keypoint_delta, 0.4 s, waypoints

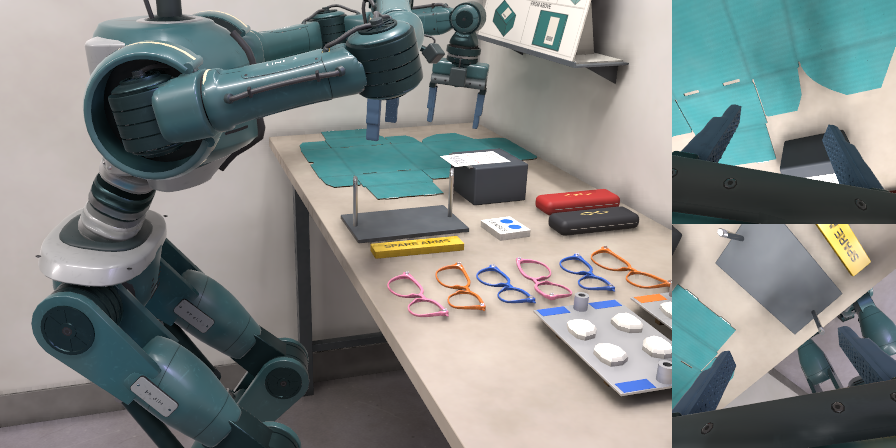R 76 301 1251, -5 100 6, -33 4 -95, 106. L 243 364 1547, -10 99 2, 96 10 -27, 85. Base. Camera 484, 0 36 93, 100 1 0

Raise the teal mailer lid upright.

R526531582554494488432497579 L542572506493498502511501497 B500500500
